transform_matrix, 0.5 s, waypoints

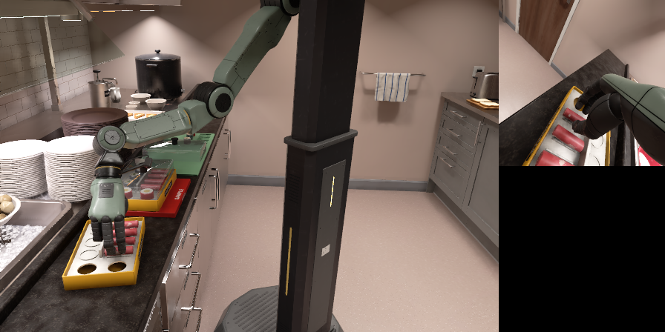R 1 670 954, 0 1 -100, -82 57 0, 25, tips 19 34 149, 31 77 150, 8 78 150, -13 48 80. Base. Camera -826 1032 1510, 66 -65 -37, -70 -72 2
matrix: -0.574 -0.819 0.000 0.001 -0.819 0.574 0.005 0.670 -0.004 0.003 -1.000 0.954; gripper: 0.025; thumb: 0.019 0.034 0.149; index: 0.031 0.077 0.150; middle: 0.008 0.078 0.150; ring: -0.013 0.048 0.080
base: 0.000 0.000 0.000

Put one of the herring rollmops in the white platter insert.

matrix: -0.670 -0.742 -0.010 0.043 -0.742 0.670 0.001 0.629 0.006 0.008 -1.000 0.998; gripper: 0.024; index: 0.031 0.078 0.150; middle: 0.008 0.077 0.150; ring: -0.013 0.049 0.079
